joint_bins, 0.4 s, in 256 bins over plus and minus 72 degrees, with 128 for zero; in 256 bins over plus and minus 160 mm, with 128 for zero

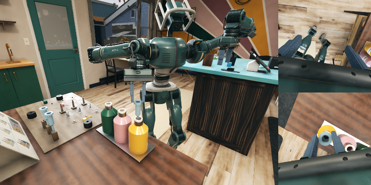R joints 89 68 -79 108 75 -86 -126, 503 -354 1071, 38 -9 -92, -25 -97 -1, 34. L joints 128 38 -101 103 -59 95 -88, 401 142 1194, 0 0 -100, 47 -88 0, 110. Torso joints 435. Base. Camera 984 -482 1307, -89 25 -38, 26 97 2

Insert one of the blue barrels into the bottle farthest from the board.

117 129 124 129 119 141 132 0 128 128 128 128 128 128 128 255 128 128 128 128
